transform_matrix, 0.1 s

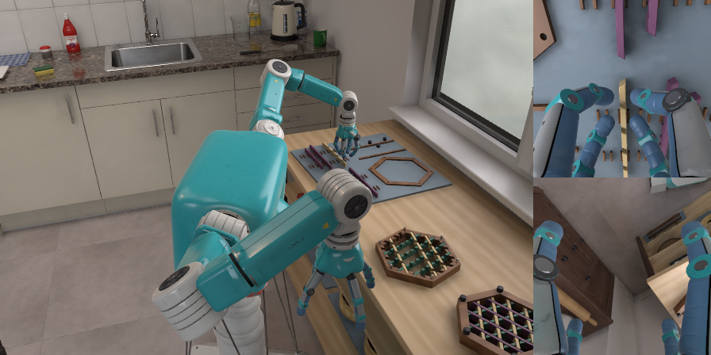R 302 -445 345, 0 0 -100, 83 56 0, 126, tips 0 -73 123, 72 0 123, 0 72 123, -72 0 123. L 319 622 74, 1 0 -100, -32 -95 0, 26, tips 0 20 123, 20 0 123, 0 -20 123, -20 0 123. Base. Camera 293 -1094 974, -14 85 -51, 99 15 -3
right matrix: -0.564 0.826 -0.003 0.302 0.826 0.564 0.000 -0.445 0.002 -0.002 -1.000 0.345; gripper: 0.126; thumb: 0.000 -0.073 0.123; index: 0.072 0.000 0.123; middle: 0.000 0.072 0.123; ring: -0.072 0.000 0.123
left matrix: 0.948 -0.318 0.014 0.319 -0.318 -0.948 -0.004 0.622 0.014 -0.001 -1.000 0.074; gripper: 0.026; thumb: 0.000 0.020 0.123; index: 0.020 0.000 0.123; middle: 0.000 -0.020 0.123; ring: -0.020 0.000 0.123
base: 0.000 0.000 0.000

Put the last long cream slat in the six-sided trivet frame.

right matrix: -0.564 0.826 -0.002 0.303 0.826 0.564 0.000 -0.445 0.001 -0.002 -1.000 0.345
left matrix: 0.953 -0.302 0.007 0.293 -0.302 -0.953 0.002 0.671 0.006 -0.004 -1.000 0.074
